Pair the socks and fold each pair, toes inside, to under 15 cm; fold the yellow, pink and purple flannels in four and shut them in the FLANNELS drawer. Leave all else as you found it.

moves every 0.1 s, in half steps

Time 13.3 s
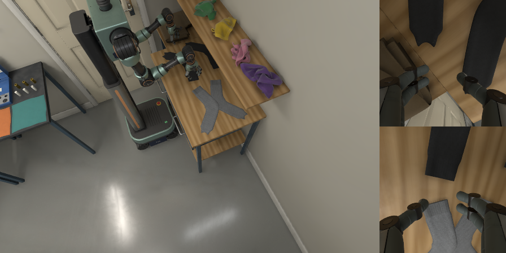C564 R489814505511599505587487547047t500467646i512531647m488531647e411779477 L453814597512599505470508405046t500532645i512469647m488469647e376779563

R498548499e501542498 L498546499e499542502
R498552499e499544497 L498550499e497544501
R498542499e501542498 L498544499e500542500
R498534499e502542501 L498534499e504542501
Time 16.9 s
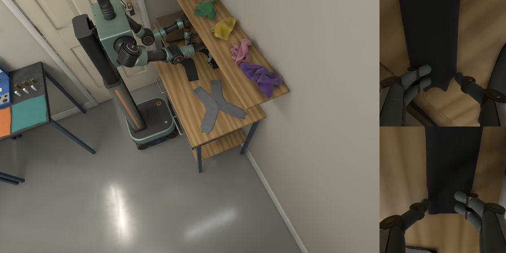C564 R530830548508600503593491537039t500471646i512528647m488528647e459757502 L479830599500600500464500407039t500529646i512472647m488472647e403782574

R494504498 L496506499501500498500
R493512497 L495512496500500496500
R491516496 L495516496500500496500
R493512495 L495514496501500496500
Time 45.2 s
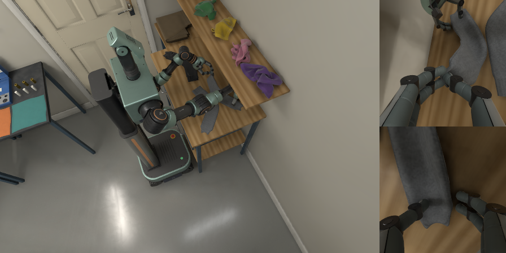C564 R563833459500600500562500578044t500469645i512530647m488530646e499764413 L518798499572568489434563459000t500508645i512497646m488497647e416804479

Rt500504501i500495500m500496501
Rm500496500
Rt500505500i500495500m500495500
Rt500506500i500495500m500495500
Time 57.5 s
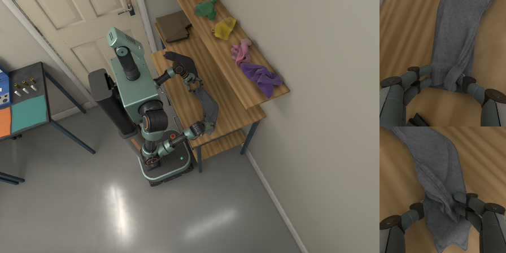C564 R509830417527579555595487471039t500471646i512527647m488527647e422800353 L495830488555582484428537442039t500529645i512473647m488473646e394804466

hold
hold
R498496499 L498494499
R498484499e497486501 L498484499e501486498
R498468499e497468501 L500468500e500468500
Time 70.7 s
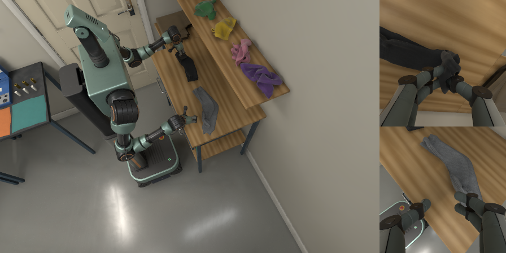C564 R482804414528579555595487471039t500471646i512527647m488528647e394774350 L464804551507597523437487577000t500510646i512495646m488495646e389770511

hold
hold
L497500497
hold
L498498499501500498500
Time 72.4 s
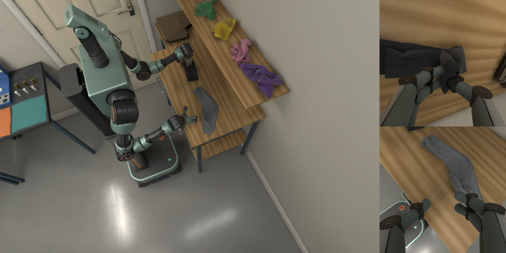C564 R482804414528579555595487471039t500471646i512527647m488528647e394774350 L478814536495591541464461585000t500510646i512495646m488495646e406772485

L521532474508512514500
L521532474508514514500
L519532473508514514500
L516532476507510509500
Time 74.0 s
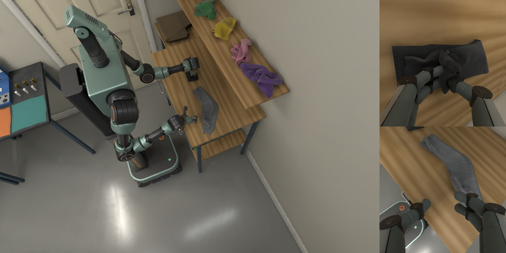C564 R482804414528579555595487471039t500471646i512527647m488528647e394774350 L484828528490587549483450585000t500510646i512495646m488495646e414768476

hold
Lt500482490i500511494m500511494
Lt500498497i500496499m500496499
Lt500513500i500482501m500482501
Lt500517500i500480501m500480501
Lt500517501i500482501m500482501
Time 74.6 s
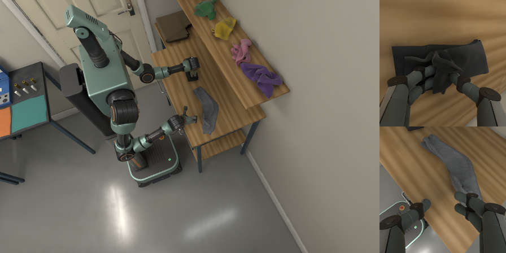C564 R482804414528579555595487471039t500471646i512527647m488528647e394774350 L484828528490587549483450585027t500523645i512479646m488479646e414768476

Lt500508500i500491500m500491500
Lt500502500m500497500
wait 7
L498496499t500501500i500499500m500499500
L501488492492500499500t500506500i500494500m500494500
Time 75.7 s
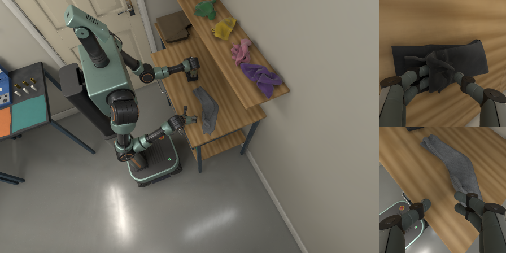C564 R482804414528579555595487471039t500471646i512527647m488528647e394774350 L484827528490587549483450585037t500528646i512473646m488473646e414768476

L502480484484500496500
L504476480483500495500
L503480475482500497500
L506486474476500495500
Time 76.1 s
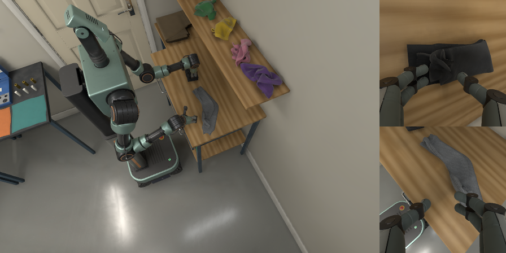C564 R482804414528579555595487471039t500471646i512527647m488528647e394774350 L486824523492592538482461590048t500533646i512468646m488468646e414768477

L506496474470502495500
L504502480468502494500
L504502484470502495500
L501502486470502495500
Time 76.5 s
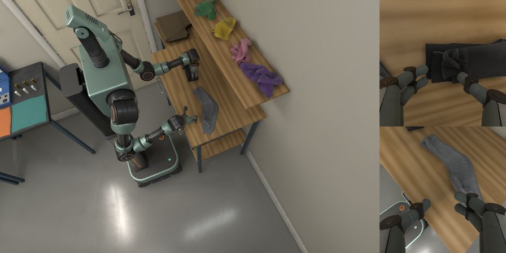C564 R482804414528579555595487471039t500471646i512527647m488528647e394774350 L487824518496598518482482597049t500534646i512468646m488467646e414768482

L501502486470502495500
L499502491480500496500
hold
L499498497
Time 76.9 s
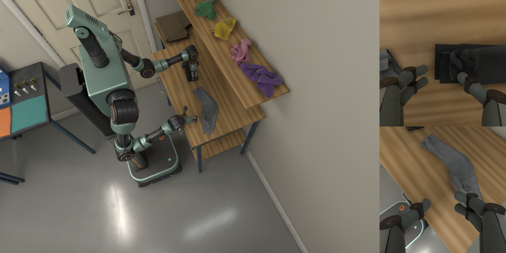C564 R482804414528579555595487471039t500471646i512527647m488528647e394774350 L487825516499600503482497598049t500534646i512468646m488467646e413768486

hold
hold
hold
L499502491t500498500i500501500m500501500
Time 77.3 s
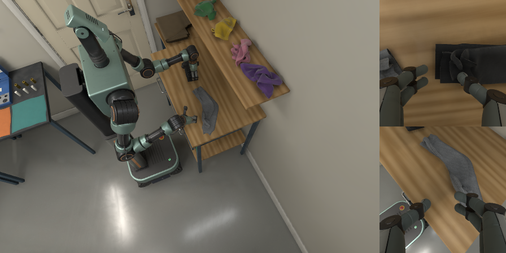C564 R482804414528579555595487471039t500471646i512527647m488528647e394774350 L488824516499600503482497598049t500534646i512468646m488467646e413768486

L500506483t500490498i500507499m500507499
L501510477t500497500i500502500m500502500
L500510478t500490498i500508499m500508499
L500510478t500503501i500499501m500500501
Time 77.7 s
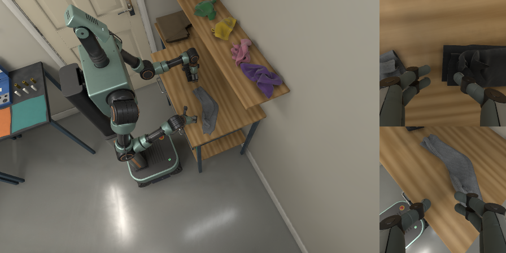C564 R482804414528579555595487471039t500471646i512527647m488528647e394774350 L488827511499600503482496598035t500525644i512473646m488473646e414768484

L499510480
L499512487t500505501
L497514497i500499500
L497514501m500499500
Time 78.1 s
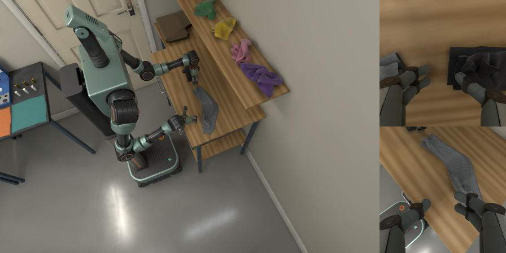C564 R482804414528579555595487471039t500471646i512527647m488528647e394774350 L488830509499600503482497598042t500530645i512471647m488472647e413769482

L497512503
L497506507
L495502513
L495500517
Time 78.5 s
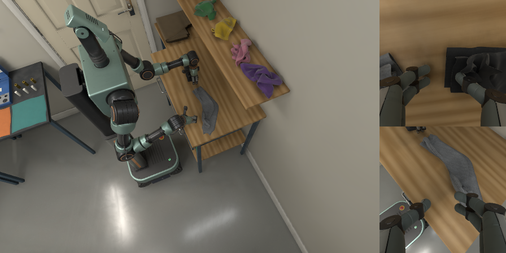C564 R482804414528579555595487471039t500471646i512527647m488528647e394774350 L488831511499600503482496598042t500530645i512471647m488471647e413769483

L495500517
L496498516
L496500516
L496504511
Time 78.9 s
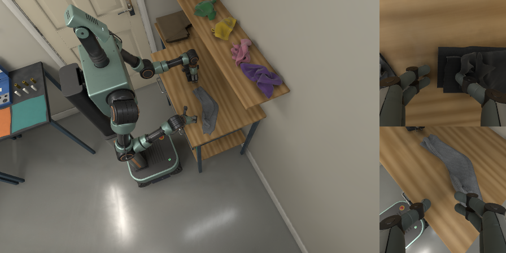C564 R482804414528579555595487471039t500471646i512527647m488528647e394774350 L487832515499600503482496598042t500530645i512471647m488471647e413768485

L497506507
L499506504
L499506502
L497504501
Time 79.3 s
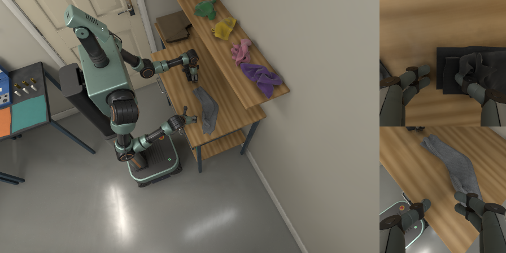C564 R482804414528579555595487471039t500471646i512527647m488528647e394774350 L487833515499600503482496598041t500530645i512471647m488471647e413768486

hold
hold
L497504503t500497501i500504500m500504500
L496504505t500496500i500505500m500505500
L495504507t500496500i500505500m500505500
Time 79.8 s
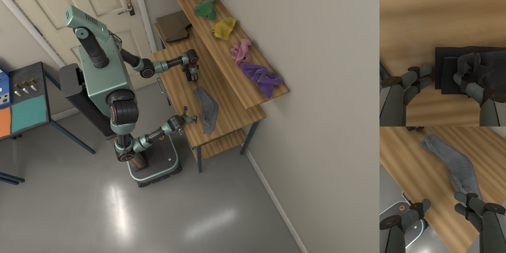C564 R482804414528579555595487471039t500471646i512527647m488528647e394774350 L487833516499600504482496598035t500526645i512474647m488474647e413768487

L495504507t500495500i500505500m500505500
L495504507i500505500m500505500
L496504505t500496500i500505500m500505500
L496504505t500496501i500505500m500505500
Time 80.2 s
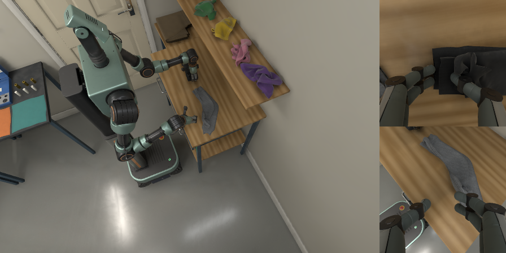C564 R482804414528579555595487471039t500471646i512527647m488528647e394774350 L487833517499600504482496598024t500521645i512480647m488479647e413768488

L496502505t500496501i500505500m500505500
L496504505t500496501i500505500m500505500
L496504505t500495500i500505500m500505500
L496504505t500495500i500505500m500505500
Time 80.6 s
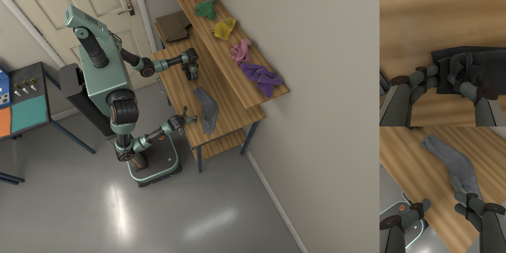C564 R482804414528579555595487471039t500471646i512527647m488528647e394774350 L487833519499600504482496598013t500516645i512485647m488485647e413768489

L496504505t500495500i500505500m500505500
L496504505t500496500i500506500m500505500
L497504503t500496501i500506500m500505500
L497504503t500496501i500506500m500506500
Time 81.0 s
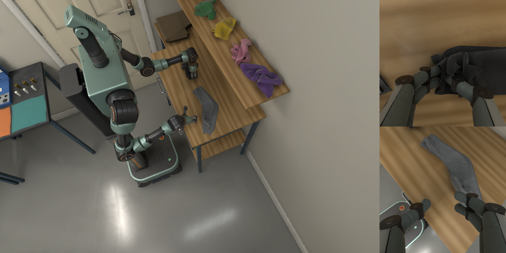C564 R482804414528579555595487471039t500471646i512527647m488528647e394774350 L486833520499600504482496598003t500511645i512491647m488490647e413768489

L496504505t500496500i500506499m500506499
Li500507499m500507499
Lt500500499i500508499m500507499
Li500503499m500507499
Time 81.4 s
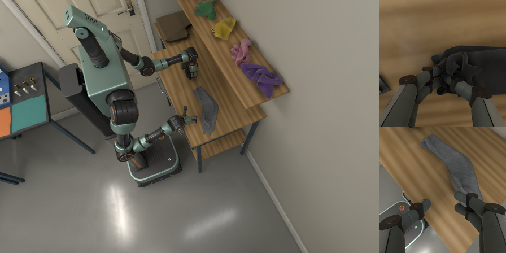C564 R482804414528579555595487471039t500471646i512527647m488528647e394774350 L486833520499600504482496598000t500510646i512494648m488493648e413768490

Lt500499500i500504498m500503499
Lt500490496i500510495m500508496
Lt500482492i500516493m500514493
Lt500477488i500520490m500518490
hold
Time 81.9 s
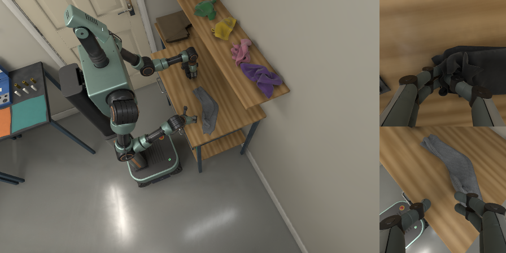C564 R482804414528579555595487471039t500471646i512527647m488528647e394774350 L486833521499600504482496598000t500509645i512494648m488495647e413768490

hold
hold
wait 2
L496492505499500497500
L494480510498500495500
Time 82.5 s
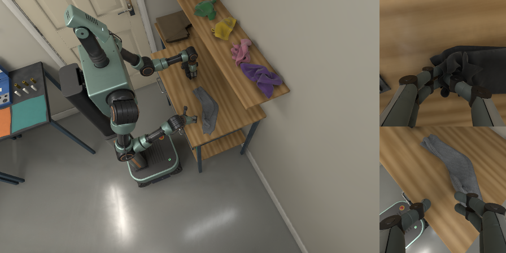C564 R482804414528579555595487471039t500471646i512527647m488528647e394774350 L486832521500600503482497598000t500508645i512494648m488495647e412768490

L494472515496500494500
L494468515496500494500
L493472517496500494500
L492474520495500491500
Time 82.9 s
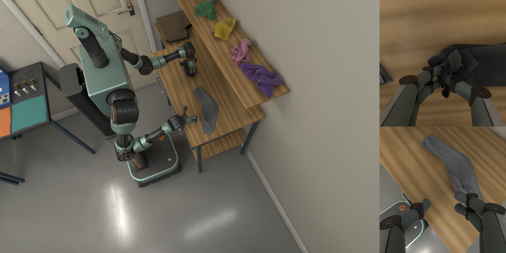C564 R482804414528579555595487471039t500471646i512527647m488528647e394774350 L485826525505600500482501598000t500508645i512494648m488496646e409769494

L493476523495500491500
L492476525495500491500
L493476523495502490500
L493478523495502490500
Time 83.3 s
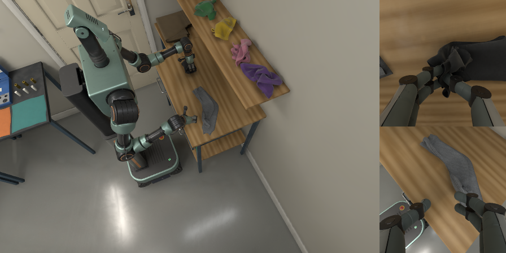C564 R482804414528579555595487471039t500471646i512527647m488528647e394774350 L484821530512599496483506598000t500508645i512494648m488496646e405769499

L494478526492500493500
L494482526490500494500
L493482528490500494500
L492482527490500494500
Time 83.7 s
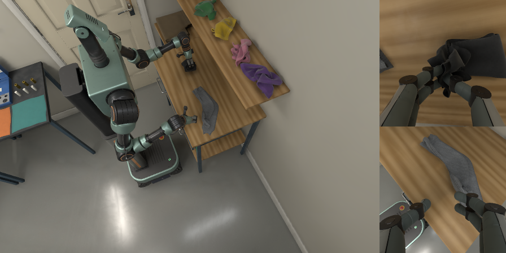C564 R482804414528579555595487471039t500471646i512527647m488528647e394774350 L483818536516598490483513598000t500508645i512494648m488496646e403768506

L492482527490500492500
L492484525490500492500
L496490516493500495500
L498494506
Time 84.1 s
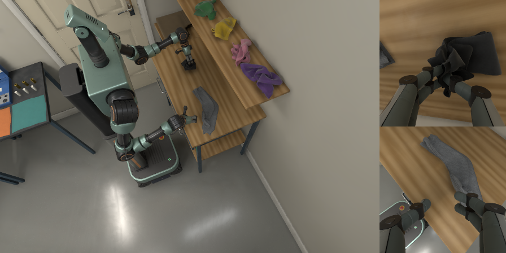C564 R482804414528579555595487471039t500471646i512527647m488528647e394774350 L482815540520597484484520597000t500508645i512494648m488496646e400765512

hold
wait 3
L499498497
hold
L499498497
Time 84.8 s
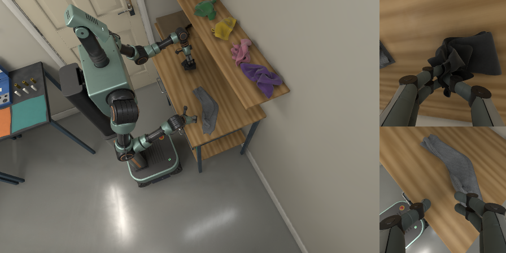C564 R482804414528579555595487471039t500471646i512527647m488528647e394774350 L482815540520597484484520597000t500508645i512494648m488496646e400765513

hold
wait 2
L496502511494502493500
L492504525486502486500
L489504532483500483500
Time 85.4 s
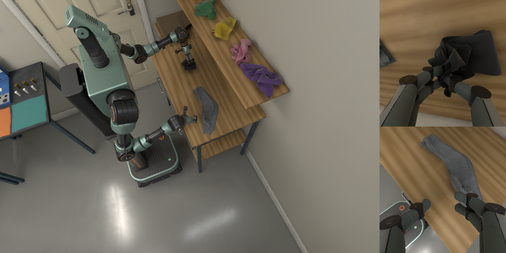C564 R482804414528579555595487471039t500471646i512527647m488528647e394774350 L482816542525595479485525596000t500508645i512494648m488496646e398764516

L489502532483500483500
L489504532484500481500
L492504531484500481500
L492508531484500481500
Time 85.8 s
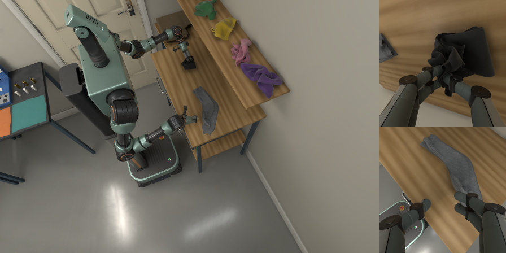C564 R482804414528579555595487471039t500471646i512527647m488528647e394774350 L481817549537587468489538592000t500508645i512494648m488496646e393761522

L491514533483500478500
L489518534483500478500i500520489
L489518532482500480500
L494516526487498484500
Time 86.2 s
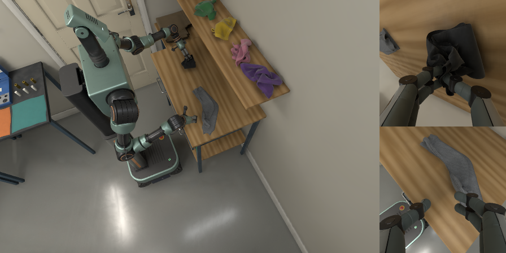C564 R482804414528579555595487471039t500471646i512527647m488528647e394774350 L479821556549576457496551586000t500507645i512494648m488496646e394757528

L496516516494498489500
L496516511497498490500
L496512511497500492500
hold
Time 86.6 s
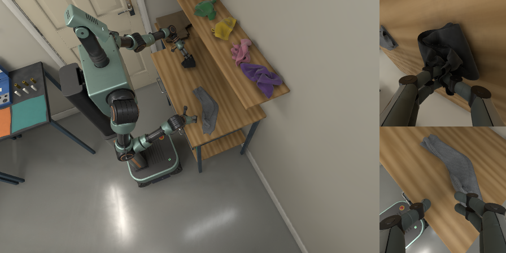C564 R482804414528579555595487471039t500471646i512527647m488528647e394774350 L478824559555570455499555584000t500507645i512494648m488496646e399753530

L500500500
L499500497500500500500
hold
hold
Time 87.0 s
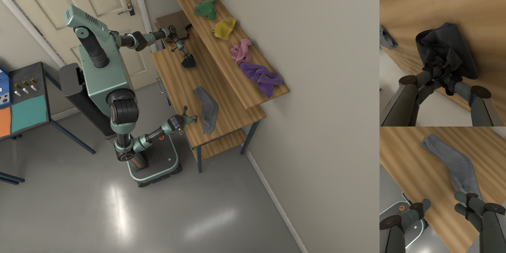C564 R482804414528579555595487471039t500471646i512527647m488528647e394774350 L479825560555569454500555583000t500507645i512494648m488496646e400752530

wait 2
Lt500484491i500516491m500512493
Lt500497497i500503496m500499498
Lt500512500i500488498m500486500
Lt500516501i500485499m500483501
Lt500517502i500484500m500483501
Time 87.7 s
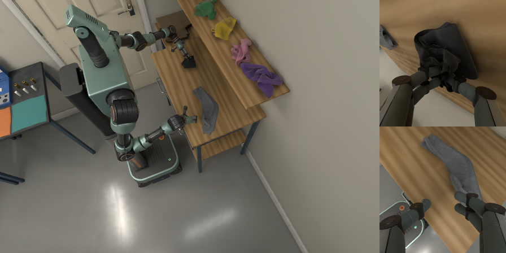C564 R482804414528579555595487471039t500471646i512527647m488528647e394774350 L479825560555569454500555583013t500516644i512486646m488486646e400752530

Lt500508501i500491501m500491501
Li500497500m500497500
hold
Lt500499500
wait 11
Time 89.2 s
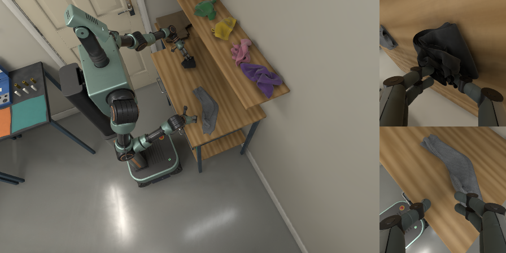C564 R482804414528579555595487471039t500471646i512527647m488528647e394774350 L479825560555569454500555583028t500523645i512478646m488478646e400752530

L496500509504498500500
L494504521509498499500
L492506527510496497500
L492504527510496497500
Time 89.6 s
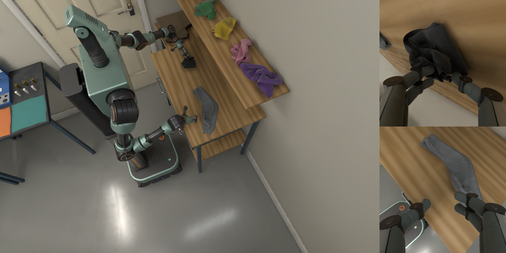C564 R482804414528579555595487471039t500471646i512527647m488528647e394774350 L478826564557571459499551586028t500523645i512478646m488478646e400752531

L493500529511496500500
L493494529511496500500
L493492528512496498500
L490492524512496498500
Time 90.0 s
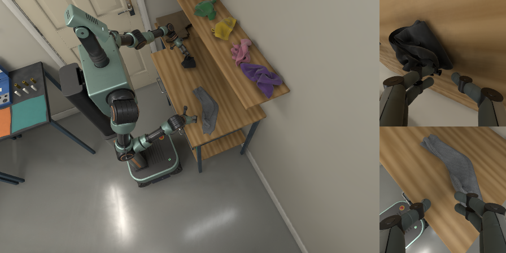C564 R482804414528579555595487471039t500471646i512527647m488528647e394774350 L476826571558574466497544590028t500523645i512478646m488478646e399751532

L485484511511496500500
L479474498507494503500
L474468490507494503500
L471460486508492501500
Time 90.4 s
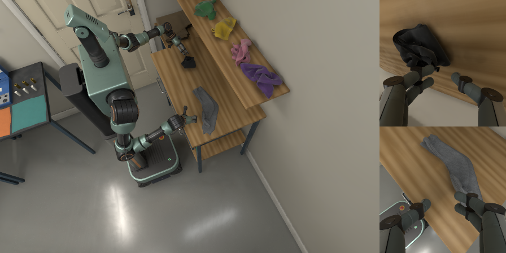C564 R482804414528579555595487471039t500471646i512527647m488528647e394774350 L472821571558577473492538592028t500523645i512478646m488478646e387756531

L463454485510490502500
L459448484511490504500
L460446482513490505500
L462446483512490503500
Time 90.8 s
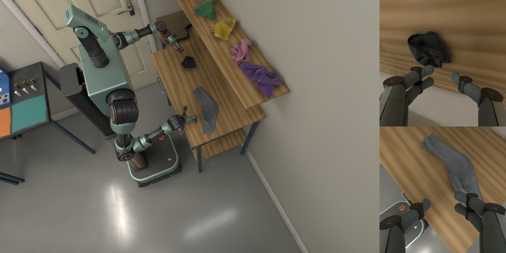C564 R482804414528579555595487471039t500471646i512527647m488528647e394774350 L464811569557581485483529594028t500523645i512478646m488478646e367755533

L462446483512490503500
L471460486507494503500
L486480492504498501500
hold
